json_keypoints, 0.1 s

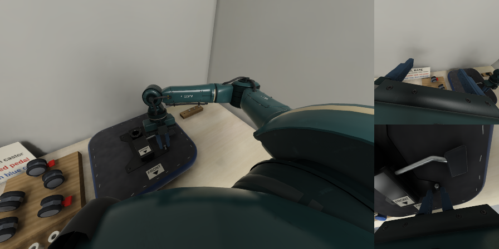R 398 -130 87, -27 8 -96, -14 -99 -4, 20. L 400 389 515, 88 -25 -41, -30 -95 -7, 110. Base. Head -34 46. Camera 96 -44 519, 58 -38 -72, -55 -83 0
{"right": {"points": [429.6, -140.1, 202.3, 400.6, -110.9, 87.9, 395.0, -150.0, 86.1]}, "left": {"points": [294.4, 418.2, 564.2, 380.6, 326.9, 510.6, 419.5, 450.5, 520.2]}, "base": [0.0, 0.0, 0.000], "head": [-0.586, 0.809]}

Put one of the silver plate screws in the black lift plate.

{"right": {"points": [449.0, -145.0, 199.2, 404.1, -112.0, 91.1, 396.6, -150.8, 89.6]}, "left": {"points": [294.5, 418.2, 564.2, 380.6, 326.9, 510.6, 419.6, 450.6, 520.2]}, "head": [-0.584, 0.809]}
